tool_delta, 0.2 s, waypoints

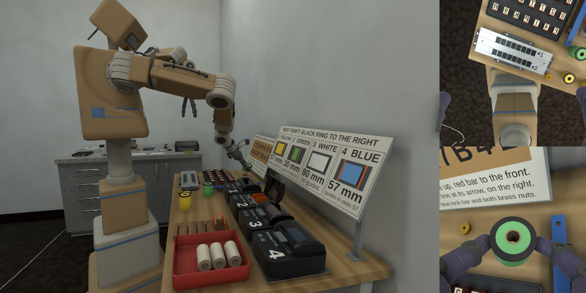R 135 263 977, 53 72 45, 23 39 -89, 40, tips 0 -28 146, 0 28 146. L -163 4 1051, 0 100 0, 55 0 -84, 126, tips 0 75 146, 0 -74 147. Base. Camera 367, 0 16 99, 100 1 0

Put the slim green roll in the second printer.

R522586429508476576486t500511497i500483496 L499500500500500500500 B501501500
